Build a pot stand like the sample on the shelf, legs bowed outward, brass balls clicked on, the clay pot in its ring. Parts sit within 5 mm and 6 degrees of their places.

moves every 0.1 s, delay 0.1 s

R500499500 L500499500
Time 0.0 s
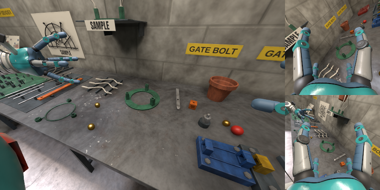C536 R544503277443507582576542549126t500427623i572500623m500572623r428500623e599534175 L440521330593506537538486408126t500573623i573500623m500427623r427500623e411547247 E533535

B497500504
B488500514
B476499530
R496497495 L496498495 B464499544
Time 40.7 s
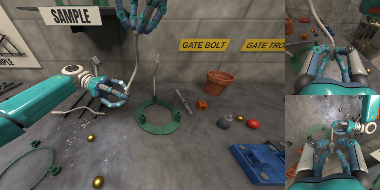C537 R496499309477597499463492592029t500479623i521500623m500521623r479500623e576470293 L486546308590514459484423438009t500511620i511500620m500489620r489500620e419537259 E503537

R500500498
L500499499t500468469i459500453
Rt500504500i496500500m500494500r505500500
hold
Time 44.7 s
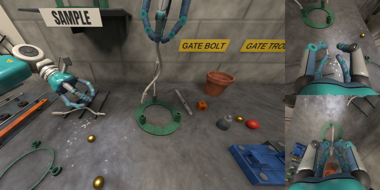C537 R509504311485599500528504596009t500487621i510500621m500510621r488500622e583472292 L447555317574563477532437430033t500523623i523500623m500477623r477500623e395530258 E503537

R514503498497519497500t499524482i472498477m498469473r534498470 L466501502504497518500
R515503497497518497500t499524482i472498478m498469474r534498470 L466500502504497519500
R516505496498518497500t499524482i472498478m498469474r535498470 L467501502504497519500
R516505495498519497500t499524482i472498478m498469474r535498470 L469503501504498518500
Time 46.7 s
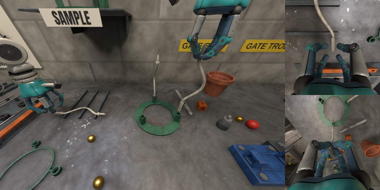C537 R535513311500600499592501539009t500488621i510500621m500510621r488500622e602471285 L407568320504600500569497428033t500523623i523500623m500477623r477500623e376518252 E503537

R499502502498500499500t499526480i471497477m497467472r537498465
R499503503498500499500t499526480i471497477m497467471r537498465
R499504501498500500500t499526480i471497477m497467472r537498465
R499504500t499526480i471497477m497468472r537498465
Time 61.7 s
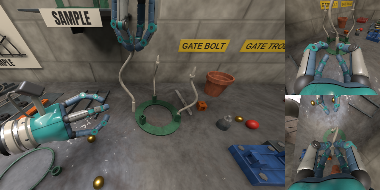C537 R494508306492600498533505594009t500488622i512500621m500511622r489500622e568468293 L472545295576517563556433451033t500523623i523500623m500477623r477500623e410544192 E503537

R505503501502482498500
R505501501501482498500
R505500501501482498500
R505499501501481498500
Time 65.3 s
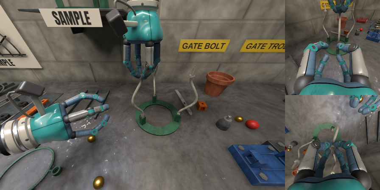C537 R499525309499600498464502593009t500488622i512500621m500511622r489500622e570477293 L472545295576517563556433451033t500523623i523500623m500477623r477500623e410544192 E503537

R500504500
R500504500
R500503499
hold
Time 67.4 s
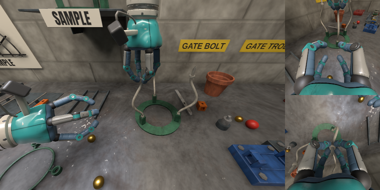C537 R499528309499600498464501593014t500486622i514500622m500513623r487500622e570478292 L464547292579529554558438447043t500529624i528500623m500472623r472500623e397540195 E503537

R504473501t500493501i507500501m500507500r493500501 L470505491495512513500t500508500i509500500m500491500r491500500
R511470503502500501500 L473505493495511514500t500505500i505500500m500495500r495500500
R522471507504501503500t500496501 L476503497496510514500t500507500i508500500m500492500r492500500
R534472510505501505500m500503501 L479502500496510515500t500505500i505500500m500495500r495500500
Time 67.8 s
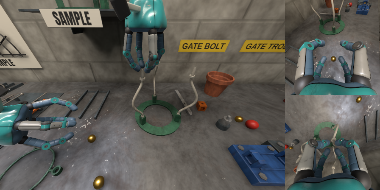C537 R501519309498600499464500593024t500481622i519500622m500518622r482500623e572472293 L451551288580548537560446441056t500535624i535500624m500466624r466500623e382533200 E503537

R541474512506501506500 L483501502496509515500t500507500i508500500m500492500r492500500
R544475513508502507500r499500500 L485500505497508516500t500504500i504500500m500496500r496500500
R545475514508502507500t500499500 L487499507497508516500t500507500i508500500m500492500r492500500
R545475514507502506500 L488499508497507516500i502500500m500498500r498500500
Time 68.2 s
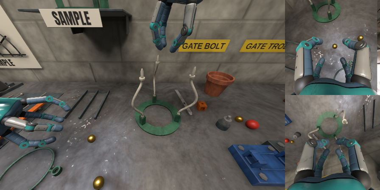C537 R517507315489599509467488594028t500479623i521500623m500521623r480500623e591468290 L442552289570567524563457435070t500542624i541500624m500459624r459500624e372526211 E503537

R545476513507502506500 L488500506497507517500t500508500i509500500m500491500r491500500
R544477512508502507500 L487502503497506517500t500508500i503500500m500497500r497500500
R542480509510502508500 L487504498497505517500t500508500i510500500m500490500r490500500
R540483506511502508500 L486507492496504517500t500508500i505500500m500494500r494500500
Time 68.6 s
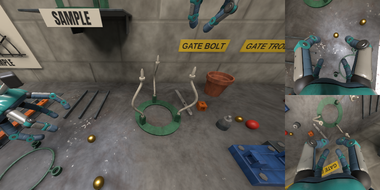C537 R537497321480596521472474592029t500479623i521500623m500521623r479500623e611466280 L436553291553584514565470430085t500550624i548500624m500452624r452500624e368520224 E503537

R539486503511502509500 L483510486496504517500t500507499i510500499m500489499r489500499e495493507
R537488500512503511500 L482513481496503518500t500508500i507500500m500493500r493500500
R534491498513503511500 L481516476496501518500i509500499m500491499r491500499
R532493497513503510500e531500456 L480517472497501518500t500507500i508500500m500493500r493500500
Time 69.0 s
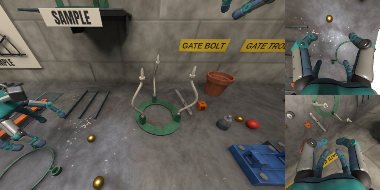C537 R552491324469588535479457588029t500478623i521500623m500521623r479500623e628467265 L430557287533594507567482428101t500558623i555500623m500444623r444500623e365516228 E503537

R523495497509502508500 L480519471497501517500t500503500i507500500m500493500r493500500
R512496498505501505500 L481520472496500516500t500509500i512500500m500489500r489500500
R505498500 L486514481497500512500i509500500m500491500r491500500
hold
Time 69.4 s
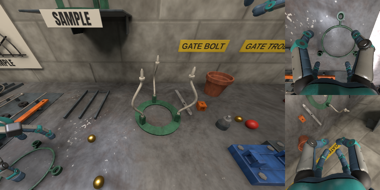C537 R564489324459576551489441580029t500478623i521500623m500521623r479500623e638468251 L419567274504600501569498428120t500567624i567500623m500433623r433500623e363514225 E503537

hold
hold
L500499499
hold
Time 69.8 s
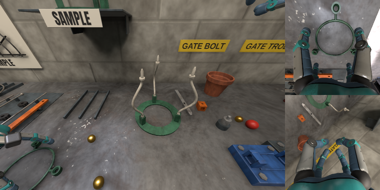C537 R564489324459576551489441580029t500478623i521500623m500521623r479500623e639467250 L418569272500600500569500428126t500573624i573500623m500427623r427500623e363514224 E503537

L501500499
L503504498
L504508496
L505513495
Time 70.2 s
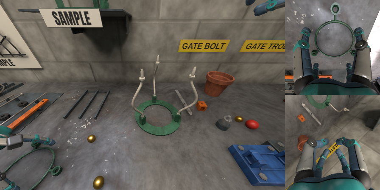C537 R564489324459576551489441580029t500478623i521500623m500521623r479500623e638467250 L418570272500600500569500428126t500573624i573500623m500427623r427500623e363515224 E503537

L505516495e507511494
L503515496
L501513498
L500510500
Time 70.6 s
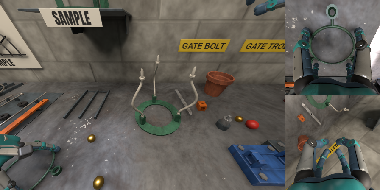C537 R564489324459576551489441580029t500478623i521500623m500521623r479500623e638467250 L420577270500600500569500428126t500573624i573500623m500427623r427500623e366518222 E503537

L500506500
L500503499
L499503499499500500500t500495500i495500500m500505500r505500500
hold
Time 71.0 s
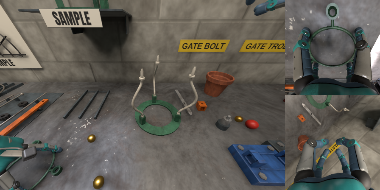C537 R564489324459576551489441580029t500478623i521500623m500521623r479500623e638467250 L420579270500600501569500428126t500573623i573500623m500427623r427500623e366519221 E503537

Lt500495500r505500500
Lt500494500i493500501m500507501r506500500
Li492500501m500508501r507500501
L500502499t500494501r507500501
Lt500494501i492500501m500508501r508500501
Li491500501m500508501
Lt500499501m500509501r508500501
Lt500501501i496500501m500509501r503500501
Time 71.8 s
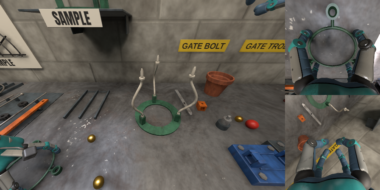C537 R564489324459576551489441580029t500478623i521500623m500521623r479500623e638467250 L420579271500600500569500428120t500568623i567500622m500434622r435500622e366519222 E503537

Lm500505502
Lt500495501i490500502m500509502r509500502
Lt500490502i484500503m500515503r515500503
Lt500489502i482500503m500517503r517500503
hold
Lt500491502
Lr516500502
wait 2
L499497498
L499489499
L495476502500501500500
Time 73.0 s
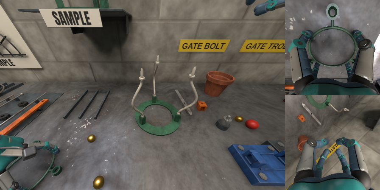C537 R564489324459576551489441580029t500478623i521500623m500521623r479500623e638467250 L420578270500600500569500428117t500566623i566500622m500436622r435500623e366519222 E503537

L490464506
L484455509500502500500e486476508
L481451512500502500500e485472508
L482452513500503500500e486471510
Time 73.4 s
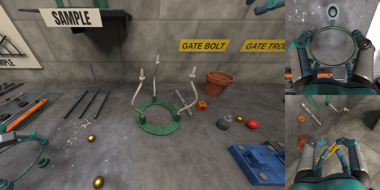C537 R564488324459576551489441580029t500478623i521500623m500521623r479500623e638467250 L416565273500600500568500427117t500566623i566500622m500436623r435500623e361511224 E503537

L485453513500503500500
L494457514500504500500
L503461515500505500500e495475526
L513465516500505500500e499477534
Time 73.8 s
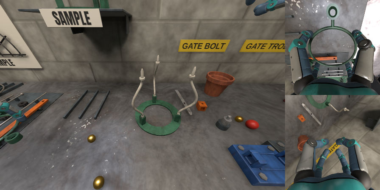C537 R564489324459576551489441580029t500478623i521500623m500521623r479500623e639467250 L410545278500600500564500423117t500566623i565500622m500436623r435500623e356500230 E503537

L522469516500506500500e505481541
L533473517500507500500e512485549
L540476517500507500500e519485555
L545478518500508499500e525484556
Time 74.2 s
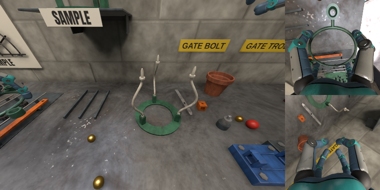C537 R564488324459576551489441580029t500478623i521500623m500521623r479500623e639467250 L419532286500600500557500418117t500566623i565500622m500436623r435500623e359491248 E503537

L547479518500508499500e531483555
L548479518500508500500e534477553
R500499499 L548480518500508500500e537475548
L548481518500507499500e540476542
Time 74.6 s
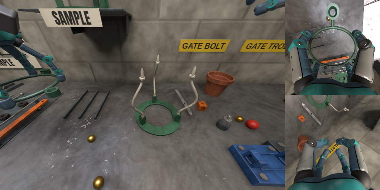C537 R564488324459576551489441580029t500478623i521500623m500521623r479500623e639467250 L439523293499600499547499412117t500566623i565500622m500436623r435500623e371483272 E503537

L548483518501505499500e541482536
L549486518501504499500e545490532
L549488518500504499500e548492528
L550491517500503500500e547485524
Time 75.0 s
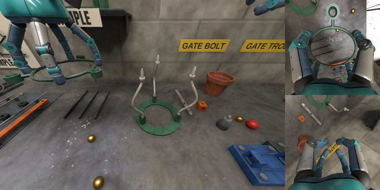C537 R564489324459576551489441580029t500478623i521500623m500521623r479500623e638467250 L458517301500600499540500408117t500566623i565500622m500436623r435500623e390475289 E503537

L551492517501502500500e549487520
L551494517e548494515
L550496516500501499500e548498511
L550498517e551497508
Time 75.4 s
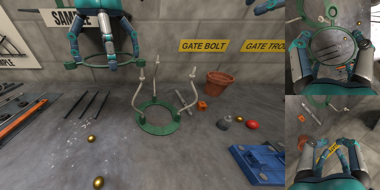C537 R564489324459576551489441580029t500478623i521500623m500521623r479500623e638468250 L483515310499600499536500407117t500566623i565500622m500436623r435500623e412471298 E503537

L551498517
L551496517
L548497515
L534503511
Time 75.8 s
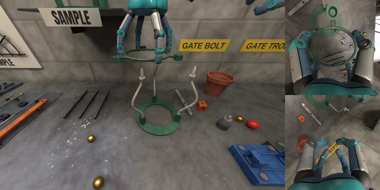C538 R564489324459576551489441580029t500478623i521500623m500521623r479500623e638467250 L505514317500600499535499406117t500566623i565500622m500436623r435500623e435468300 E503537

L519508506
L507506503
hold
hold
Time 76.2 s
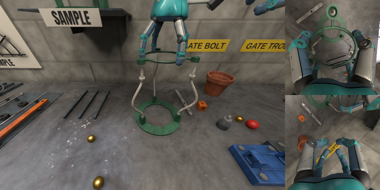C537 R564489324459576551489441580029t500478623i521500623m500521623r479500623e638467250 L515516321500600499535499406117t500566623i565500622m500436623r435500623e447469298 E503537

hold
L500498498
L501499498501500500500m500514502
L502501498
L503502498501500500500
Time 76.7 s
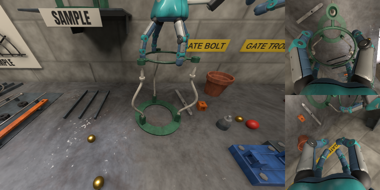C537 R564489324459576551489441580029t500478623i521500623m500521623r479500623e638467250 L515517321500600500535500406117t500566623i565500622m500436623r435500623e447469298 E503537

L502503498501500500500
L501503499
L500502499
L500502499
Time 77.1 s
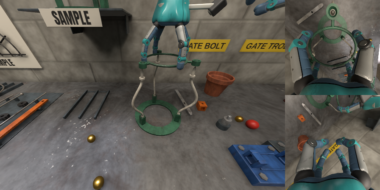C537 R564489324459576551489441580029t500478623i521500623m500521623r479500623e638467250 L516519321500600501535501406117t500566623i565500622m500436623r435500623e447470298 E503537

L500502499
L500502499
L499502499
L499502499
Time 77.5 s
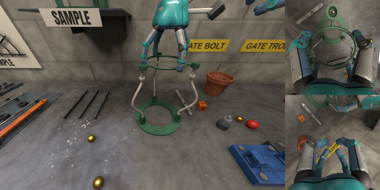C537 R564489324459576551489441580029t500478623i521500623m500521623r479500623e638467250 L516520321500600501535501406117t500566623i565500622m500436623r435500623e447470298 E503537

L500502499
L500503499
L500503499
L500503499
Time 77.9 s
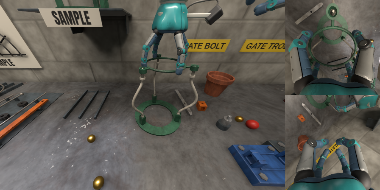C537 R564489324459576551489441580029t500478623i521500623m500521623r479500623e638467250 L516522321500600501535501406117t500566623i565500622m500436623r435500623e447471298 E503537

L500503499
L500503498
L500503498
L500502499
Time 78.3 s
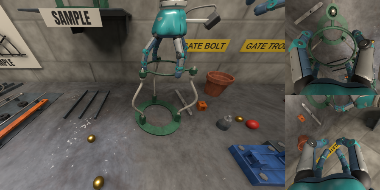C537 R564489324459576551489441580029t500478623i521500623m500521623r479500623e638467250 L516524321500600501535501406117t500566623i565500622m500436623r435500623e447473298 E503537

L500501499
L500499499
hold
hold
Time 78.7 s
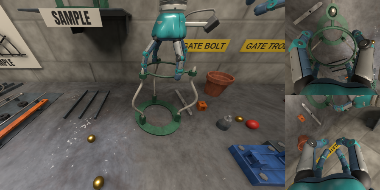C537 R564489324459576551489441580029t500478623i521500623m500521623r479500623e638467250 L516525321500600501535501406117t500566623i565500622m500436623r435500623e447473298 E503537

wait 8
L500499499t500493502i486500503m499511502r513500502
Lt500497501i495500501m500504501r505500501
Lt500501500i501500500m500499500r499500500
Lt500502500i502500500m500498500r498500500
Lt500503500i502500500m500498500r498500500
hold
L500497499t500502500i502500500m500498500r497500500
L500490499t500503499i506500500m500493500r494500500
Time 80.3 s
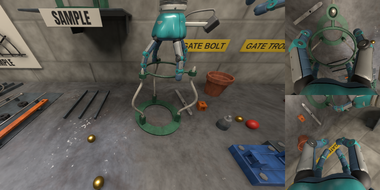C537 R564489324459576551489441580029t500478623i521500623m500521623r479500623e638467250 L516526321500600501535501406124t500570623i568500622m500433622r432500622e447473298 E503537

L499483499t500501500i503500501m500496501r497500501
L495478496501501500500r499500501
L490477493502503499500t500496500i494500501m500505501r505500501
L481485488503505497500t500495501i493500502m500506502r506500502
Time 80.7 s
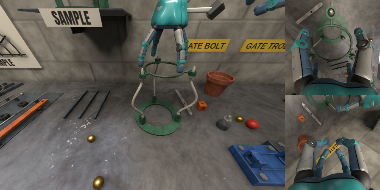C537 R564489324459576551489441580029t500478623i521500623m500521623r479500623e638467250 L515518320500600502534502406126t500571623i572500623m500428623r428500623e446470298 E503537

L472495482504507496500t500498500i497500500m500502500r502500500
L467500478504508495500t500496500i495500500m500504500r504500500
L466501477505509495500t500494499i493500499m500506499r506500499
L466503478505509496500t500495500i498500500m500501500r501500500
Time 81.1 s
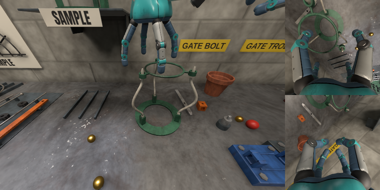C537 R564489324459576551489441580029t500478623i521500623m500521623r479500623e639467250 L503517312507599508524506403119t500566623i565500623m500434624r434500624e430470300 E503537

L467505479504509496500t500496501i492500501m500507501r507500501
L468509482503508496500t500497500i495500500m500505500r505500500e459514491
L469514484503507497500t500491500i492500500m500510500r510500500
L471518486503505498500t500491499i490500499m500509499r509500499
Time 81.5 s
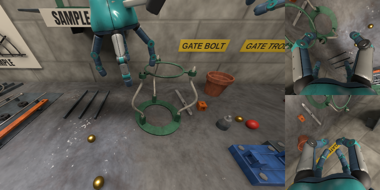C537 R564489324459576551489441580029t500478623i521500623m500521623r479500623e638467250 L489520304515598513512511401106t500560624i558500624m500441624r441500624e411474297 E503537

L473522489502504498500t500492499i489500499m500510499r510500499
L474527492501503499500t500494500i490500500m500510500r510500500
L475531494501502499500t500494500i493500500m500511500r506500500
L476534496t500494500i495500500m500505500r505500500
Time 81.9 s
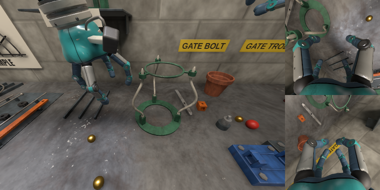C537 R564489324459576551489441580029t500478623i521500623m500521623r479500623e638467250 L478530301518597515507514401087t500551623i548500623m500450623r451500623e396480291 E503537

L477536496t500493500i492500500m500507500r507500500
L477537496t500493500i495500500m500505500r511500500
L477537496501501500500t500489500i492500500m500508500r512500500
L475537493502502500500t500488500i495500500m500511500r511500500
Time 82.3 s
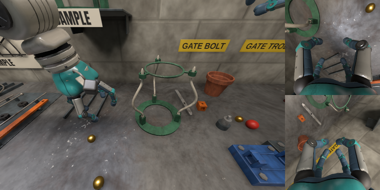C537 R564489324459576551489441580029t500478623i521500623m500521623r479500623e638467250 L468546299519597515506514401071t500543623i541500623m500458623r458500623e386488284 E503537

L473537488502503501500t500488500i492500500m500508500
L472537483502505501500t500493500i489500500m500508500r506500500
L472536482502505501500t500495500i495500500m500506500r506500500
L481523487502503501500t500497500i495500500m500506500
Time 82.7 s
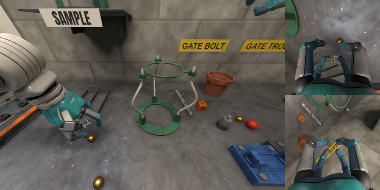C537 R564489324459576551489441580029t500478623i521500623m500521623r479500623e638467250 L455565294519597517500517401047t500529623i531500623m500469623r470500623e377494274 E503537

Li497500499m500504499r504500499
L500499499t500494498i491500497m500509497r508500497
Lt500499500i499500500m500502500r502500500
L501499499i500500501m500499501r499500501
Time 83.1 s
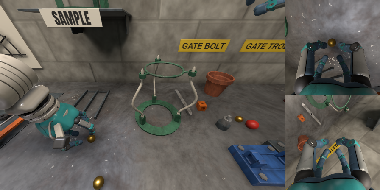C537 R564489324459576551489441580029t500478623i521500623m500521623r479500623e638467250 L452569292518597518498518402038t500526623i527500622m500474623r475500622e374496269 E503537

L504503498500501500500m500497501
L509507497t500500501i499500501m500500501r500500501
L508511499t500497499i495500499m500506498r505500498
L505514501t500498500i498500500m500502500r502500500
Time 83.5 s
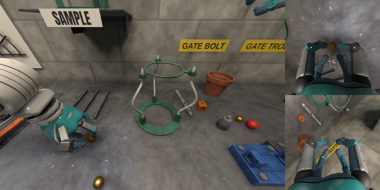C537 R564489324459576551489441580029t500478623i521500623m500521623r479500623e638467250 L454571291519597517497518402038t500526623i526500623m500474623r474500623e375498270 E503537

L503512501
L502508500m500498501
Lr499500500
L500500500
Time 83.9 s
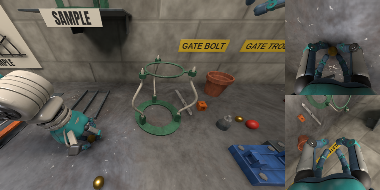C537 R564489324459576551489441580029t500478623i521500623m500521623r479500623e638467250 L455576292518597517497518402034t500524623i524500623m500476623r476500623e378502270 E503537

Lt500497500i497500500m500504500r504500500
Lt500495500i495500500m500505500r505500500
Lt500495500m500505500
Lt500495500i495500500m500506500r505500500
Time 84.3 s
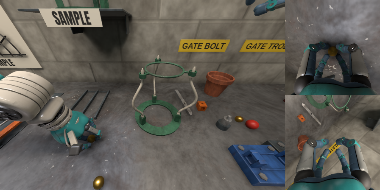C537 R564489324459576551489441580029t500478623i521500623m500521623r479500623e638467250 L455577292518597517497518402030t500522623i522500623m500478623r478500623e378502270 E503537

Lt500495500i495500500m500506500r505500500
Lt500495500i495500500m500506500r505500500
Lt500499499i499500499m500502499r502500499
Lt500484491i478500487m500523486r522500487
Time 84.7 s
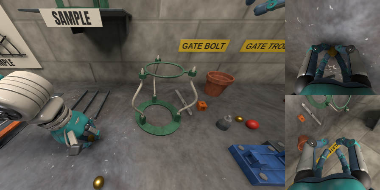C537 R564489324459576551489441580029t500478623i521500623m500521623r479500623e638467250 L456576292519597517497518402022t500517624i518500624m500482625r482500624e378502270 E503537

Lt500470478i461500466m500541464r539500466
Lt500462464i454500445m500546442r546500444
Lt500464466i456500448m500546444r545500447
Lt500465467i456500450
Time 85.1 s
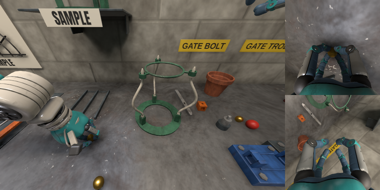C537 R564489324459576551489441580029t500478623i521500623m500521623r479500623e638467250 L455576292518597517497518402017t500514621i515500621m500484623r485500622e378502270 E503537

Lt500466469m500546444
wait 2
L500491499
L501482500
L505470505
